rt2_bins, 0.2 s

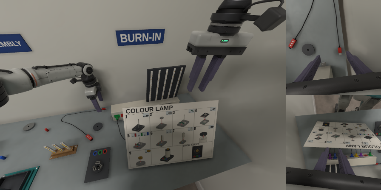R 429 -190 356, -1 1 -100, -1 100 1, 32. L 596 290 85, 0 0 -100, 98 21 0, 91. Base. Head 0 41. Camera 154 0 559, 75 0 -66, 0 -100 0

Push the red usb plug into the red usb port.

0 128 128 128 128 128 128 192 127 128 123 130 128 127 73 128 128 128 128 128
